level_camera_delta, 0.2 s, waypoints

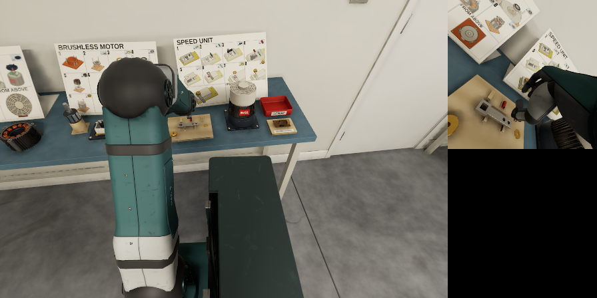R -142 564 726, 5 95 32, -7 -32 95, 11, tips 17 29 106, 18 65 108, 6 44 74. Base. Head -92 48. Camera 641, 0 74 67, 100 0 0

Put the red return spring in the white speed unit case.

R498506508482497497499t500500500i500500500m500500499 B500500500 E501500
